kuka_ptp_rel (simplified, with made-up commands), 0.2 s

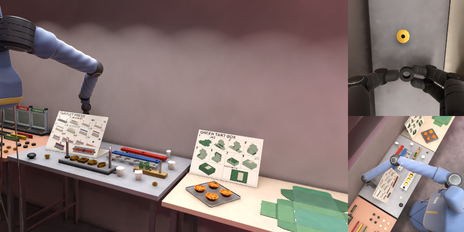R joints 79 9 -120 56 -57 8 -29, 911 -69 830, 0 0 -100, -99 16 0, 23, tips 0 -25 158, 15 21 160, -15 21 160. Torso joints 929. Base. Camera -900 -1172 1419, 96 20 -17, 22 -97 7

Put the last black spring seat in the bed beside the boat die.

PTP_REL {A1 3.45, A2 1.63, A3 0.33, A4 4.76, A5 -1.49, A6 0.21, A7 2.13}
GRIP(8.1)
SET_thumb({thumb_x 0.0, thumb_y 1.2, thumb_z 0.4})
